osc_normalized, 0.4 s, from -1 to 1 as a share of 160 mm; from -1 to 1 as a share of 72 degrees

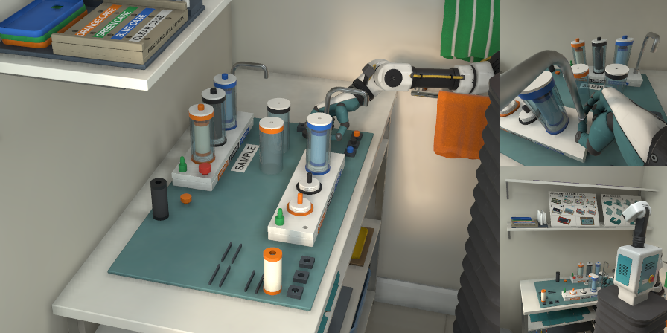R 473 -265 899, 25 63 -74, 94 -34 4, 5, tips 17 32 106, 19 60 109, 6 45 63, -10 42 56, -22 42 51. Base. Camera 735 1498 1889, -4 -86 -51, -100 5 -1

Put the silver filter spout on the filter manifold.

[-0.001, 0.033, -0.057, -0.004, 0.005, -0.002, 1.00, 0.000, 0.000, 0.000, 0.000, 0.000, 0.000, 0.000, 0.000, 0.000, 0.000, 0.000, 0.000, 0.000, 0.000, 0.000, 0.000, 0.000, 0.000]
